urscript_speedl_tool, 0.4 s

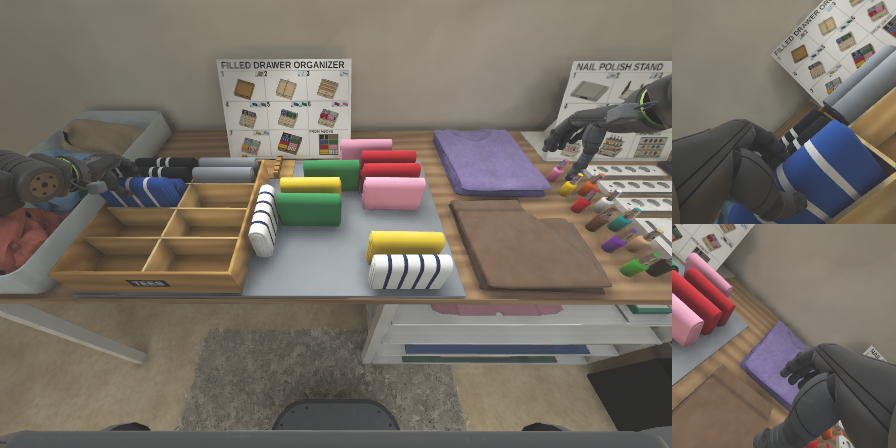R 419 284 394, 1 100 0, 0 0 100, 63, tips 12 1 105, 18 77 106, 4 77 106, -10 77 102, -23 78 90. L -482 400 454, 0 96 29, 0 29 -96, 33, tips 12 -15 104, 18 -61 105, 3 -61 105, -10 -61 102, -23 -57 92. Base. Head 0 50. Camera 546, 0 77 64, 100 0 0

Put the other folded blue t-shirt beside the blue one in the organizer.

speedl(in_tool([0.000, 0.000, 0.000, 0.00, 0.00, 0.00]), a=5) # right
rq_move(58) # right
set_thumb([0.000, 0.000, 0.000]) # right
set_index([0.000, 0.000, 0.000]) # right
set_middle([0.000, 0.000, 0.000]) # right
set_ring([0.000, 0.000, 0.000]) # right
set_little([0.000, 0.000, 0.000]) # right
speedl(in_tool([0.001, 0.022, 0.070, 0.00, 0.00, 0.00]), a=5) # left
rq_move(197) # left
set_thumb([0.000, 0.000, 0.000]) # left
set_index([0.000, 0.000, 0.000]) # left
set_middle([0.000, 0.000, 0.000]) # left
set_ring([0.000, 0.000, 0.000]) # left
set_little([0.000, 0.000, 0.000]) # left
set_base([0.000, 0.000, 0.000])
set_head([0.00, 0.00])
